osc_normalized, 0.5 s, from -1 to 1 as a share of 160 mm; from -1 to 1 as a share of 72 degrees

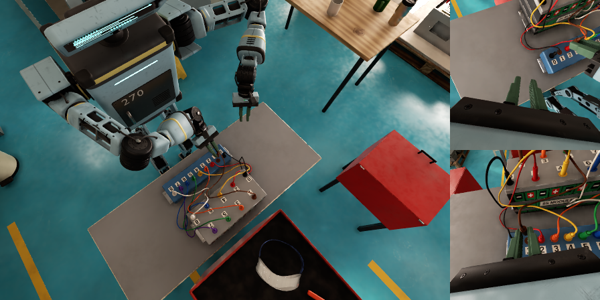R 402 111 130, 74 6 -67, 11 -99 3, 11. L 366 306 188, 37 -28 -89, -60 -80 0, 19. Base. Camera 734 -132 1149, -29 26 -92, 63 77 2

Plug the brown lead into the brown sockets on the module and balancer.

[0.001, 0.001, -0.184, 0.003, 0.001, -0.001, 1.00, 0.000, 0.000, 0.000, 0.000, 0.000, 0.000, 0.65, 0.000, 0.000, 0.000]
